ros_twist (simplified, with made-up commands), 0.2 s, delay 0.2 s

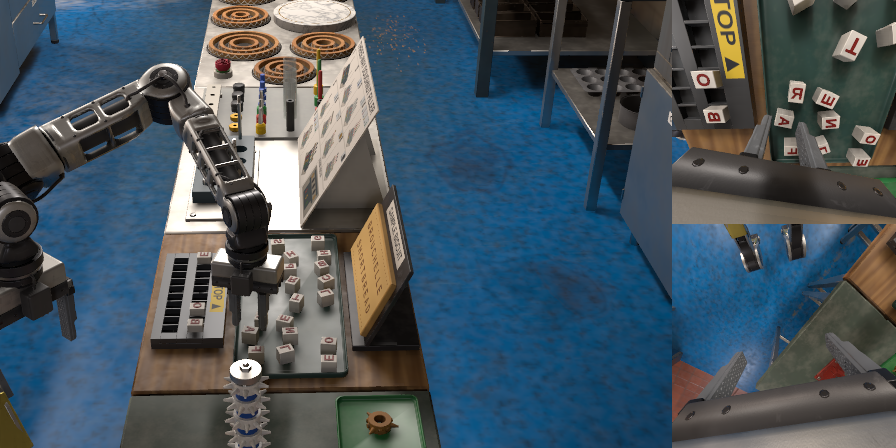R 404 -2 230, 0 0 -100, 0 100 0, 110. L 401 409 51, 0 0 -100, 89 45 0, 35. Base. Camera 1329 -547 1020, -53 68 -51, 78 62 2

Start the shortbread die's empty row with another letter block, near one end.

right_twist: {linear: {x: 0.000, y: 0.000, z: 0.000}, angular: {x: 0.00, y: 0.00, z: 0.00}}
right_gripper: {position: 0.110}
left_twist: {linear: {x: -0.003, y: 0.001, z: -0.002}, angular: {x: 0.00, y: 0.00, z: 0.00}}
left_gripper: {position: 0.035}
cmd_vel: {linear: {x: 0.000, y: 0.000}, angular: {z: 0.00}}
